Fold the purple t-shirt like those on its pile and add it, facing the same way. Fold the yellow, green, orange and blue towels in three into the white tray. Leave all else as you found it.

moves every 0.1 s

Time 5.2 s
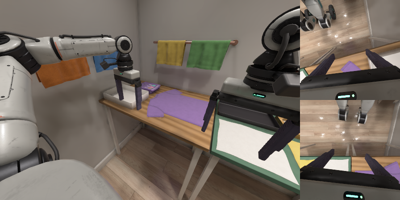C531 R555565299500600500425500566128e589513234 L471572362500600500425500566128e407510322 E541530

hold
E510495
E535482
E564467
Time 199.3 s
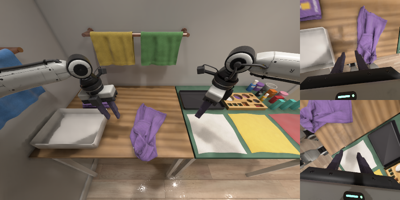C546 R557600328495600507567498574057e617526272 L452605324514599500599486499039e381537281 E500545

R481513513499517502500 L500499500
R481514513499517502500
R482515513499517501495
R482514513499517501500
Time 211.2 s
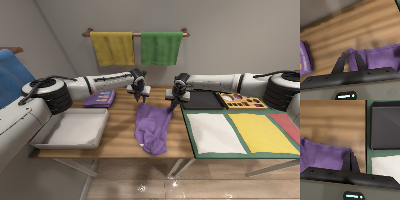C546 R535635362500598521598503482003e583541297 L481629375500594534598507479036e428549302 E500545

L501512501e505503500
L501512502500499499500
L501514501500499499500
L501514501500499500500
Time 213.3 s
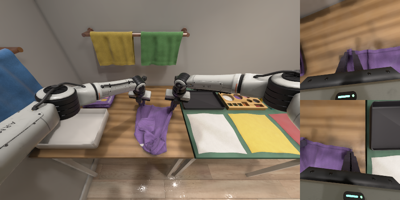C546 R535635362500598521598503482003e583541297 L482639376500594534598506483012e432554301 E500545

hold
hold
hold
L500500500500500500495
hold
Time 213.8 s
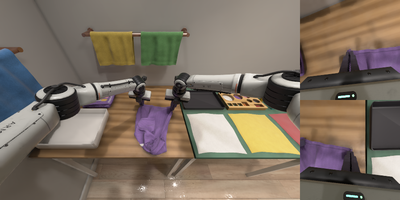C546 R535635362500598521598503482003e583541297 L482639376500594534598506483005e432554301 E500545

L500500500500500500503
hold
L500500500500500500495
hold
hold
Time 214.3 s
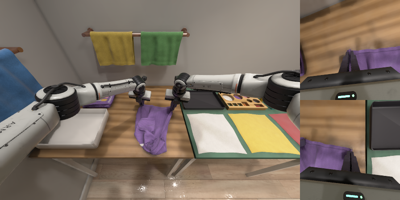C546 R535635362500598521598503482003e583541297 L482639376500594534598506483003e432554301 E500545

hold
hold
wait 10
R498495501501499500500 L493493496501499500500
R496489502503497499500 L486485492501497499500
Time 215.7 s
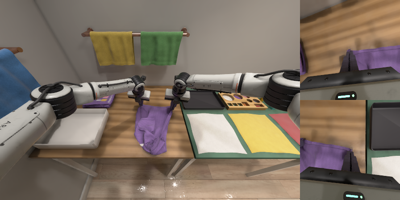C546 R534633362500597522599503484003e583541297 L480636375500593535599506484003e429553301 E500545

R495486503504496499500 L483481490501496498500
R494486502504496499500 L484481489500496499500
R495485502504496499500 L485480489500496499500
R495483501504496499500 L485479489500496499500e476485495
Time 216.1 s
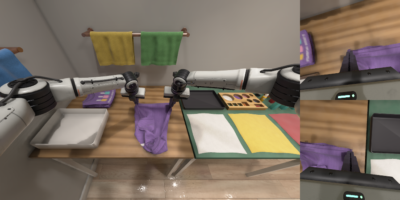C546 R532626363500596528599503490003e584537297 L473627370500593537599504490003e417548300 E500545

R495481500505496498500 L486478488501496498500e477483495
R495479500505496498500 L488477488501495498500e479486494
R495479499504497499500 L489475487501496499500e483487495
R495477498504498500500 L491474487502498500500
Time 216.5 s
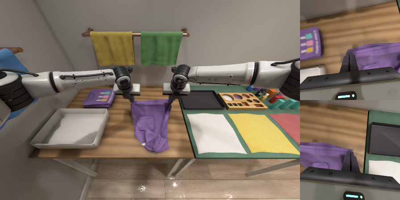C546 R529617363501594535600501495003e586531296 L468616365501592539600501496003e407541298 E500545

R495474496504499500500 L492472487503499500500
R495472493504499499500e505481495 L492470486503499500500
R495470489504499499500 L492470485503499500500
R494468487505500499500 L492469486504499500500
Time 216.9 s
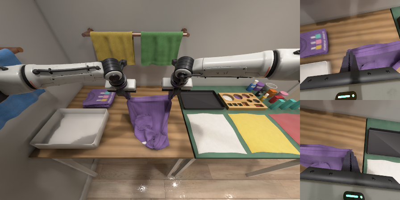C546 R527604359500591542600501497003e588524294 L465603358501589545600500497003e399535294 E500545

R494467486505500500500 L493468486504499500500
R495466484504499500500 L493467485503499501500
R496465483504499499500 L494466485503500501500
R496464483504500499500e503478491 L496465485504500500500
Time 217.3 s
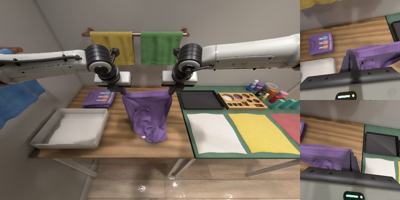C546 R524588352500587549600501498003e591516290 L462588352501586550600501497003e393529289 E500545

R497463484505500499500e504478490 L496465485504499500500
R498464484505499499500e505481489 L498465485504499500500
R499465485505499500500e505482488 L499466486504499500500
R500465486505500500500 L499466486505499500500
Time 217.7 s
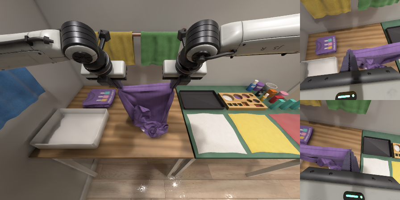C546 R523574346500583555600501499003e594507285 L461574346501583556600500499003e389522286 E500545

R500466486505500499500 L499465485505500500500
R500466486506500499500 L500465485506500500500e499482492
R500466486506500500500 L500466486506500501500e499481492
R500466486506501500500 L500466486506499501500
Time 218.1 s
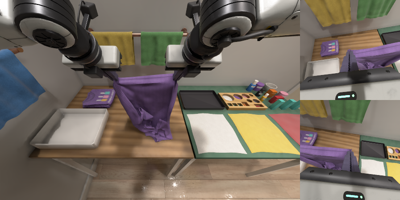C546 R523556339500577564600500499003e596500280 L461556339501577564600500499003e387515282 E500545

R501466487506501499500 L500467487505499500500
R500467488505500499500 L500467488505500500500
R500467489505500500500 L500467489506500500500
R500467490505500500500e501486486 L500467490506500500500
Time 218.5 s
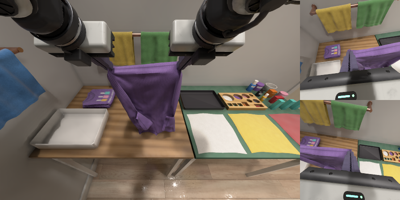C546 R523541333501571570600500499003e597494274 L461542333501571571600500499003e387509279 E500545

R500468492506500500500e500486487 L499468492505500501500
R500468493506500500500e500488489 L499469494505500501500
R501469495505500500500e499490490 L500469495505500500500
R501470496505500499500e498491490 L500470496505499500500
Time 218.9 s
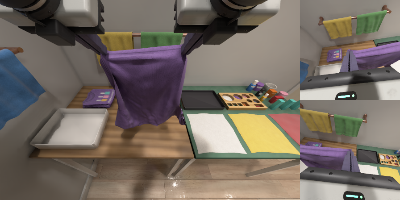C546 R523527330501565576600500499003e597489269 L461527330501565576600500499003e388503276 E500545

R500471496505500499500 L500471496505499500500
R500472497504500500500 L500471497505500500500
R500473498504501500500 L500473497505500500500
R500474498504501500500 L500474498504500500500e503488493
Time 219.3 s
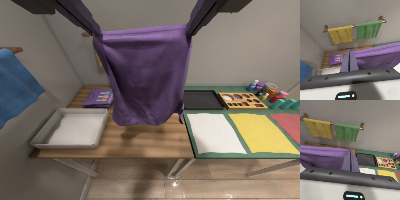C546 R523515329501560580600500498003e596485265 L461515329501559581600500499003e389499273 E500545

R500474498505500500500 L500475499504500500500
R500477499504500500500 L500477499504500500500
R500486500502500500500 L499486499
L499496500
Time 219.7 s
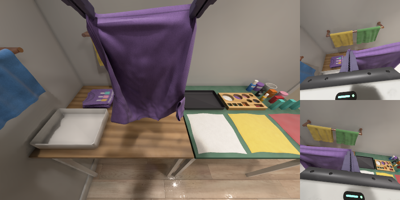C546 R523507328501557582600500499003e596483263 L461507328501556583600500499003e390495271 E500545

hold
hold
hold
hold
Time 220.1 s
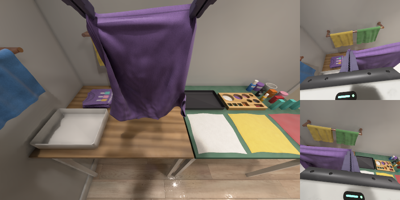C546 R523507328501556583600500499003e596483263 L461507329501556583600500499003e390495271 E500545

hold
hold
hold
hold
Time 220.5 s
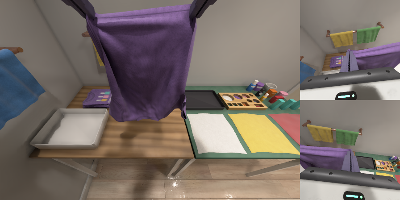C546 R523507329501557583600500499003e596483263 L461507329501556583600500499003e390495271 E500545

E500490
E500473
E500459
E500461
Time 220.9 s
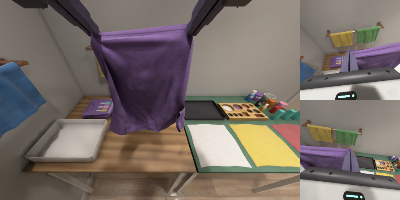C540 R523509328501557582600500499003e596485262 L461509328501556583600500498003e390497270 E500540

hold
hold
hold
hold
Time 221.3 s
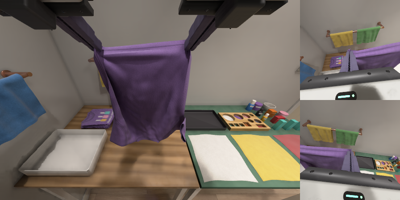C536 R523511327501557582600500499003e596487262 L461511327501556583600500498003e390499270 E500535

hold
hold
hold
hold
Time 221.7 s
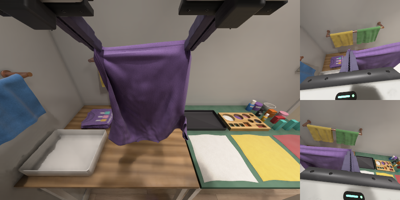C536 R523511327501557582600500499003e596487262 L461511327501556583600500498003e390499270 E500535

hold
hold
hold
hold
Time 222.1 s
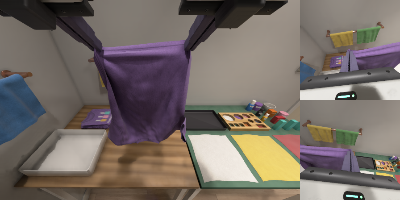C536 R523511327501557582600500499003e596487262 L461511327501556583600500498003e390499270 E500535

hold
hold
hold
hold
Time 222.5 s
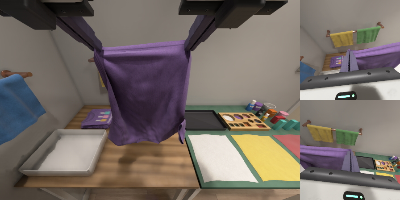C536 R523511327501557582600500499003e596487262 L461511327501556583600500498003e390499270 E500535

hold
hold
hold
hold
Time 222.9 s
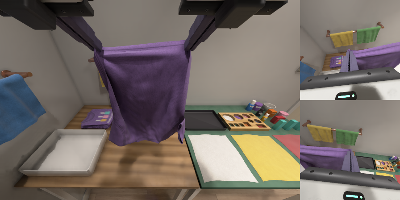C536 R523511327501557582600500499003e596487262 L461511327501556583600500498003e390499270 E500535

hold
hold
hold
hold
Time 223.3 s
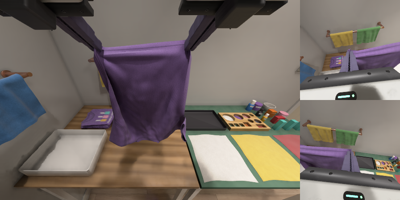C536 R523511327501557582600500499003e596487262 L461511327501556583600500498003e390499270 E500535

hold
hold
hold
hold
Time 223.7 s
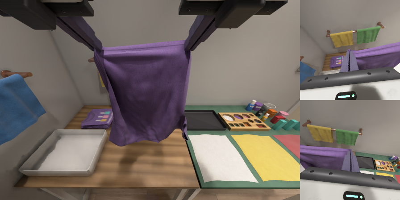C536 R523511327501557582600500499003e596487262 L461511327501556583600500498003e390499270 E500535

hold
hold
hold
hold
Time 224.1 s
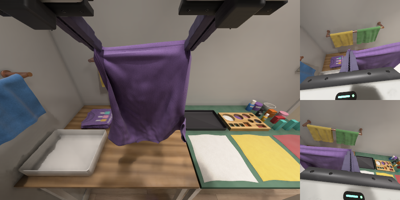C536 R523511327501557582600500499003e596487262 L461511327501556583600500498003e390499270 E500535

hold
hold
hold
hold
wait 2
